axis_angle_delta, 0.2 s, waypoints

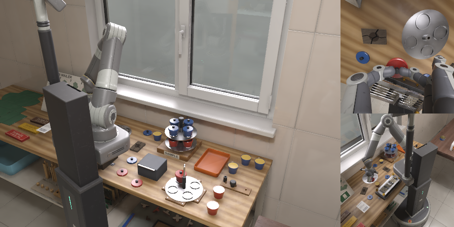R 249 385 121, 1 1 -100, 64 -77 0, 7, tips 0 -17 157, 30 102 174, 0 13 160, -30 102 174. Base. Camera -635 -1139 1098, 62 62 -48, 70 -71 0

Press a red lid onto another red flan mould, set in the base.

position: -2.5 -3.0 0.4; rotation: -0.09 0.06 -0.99 6.4; gripper: 0.0; thumb: 0.0 0.6 -0.3; index: 0.0 0.7 -0.4; middle: 0.0 -1.0 -0.5; ring: 0.0 0.7 -0.4
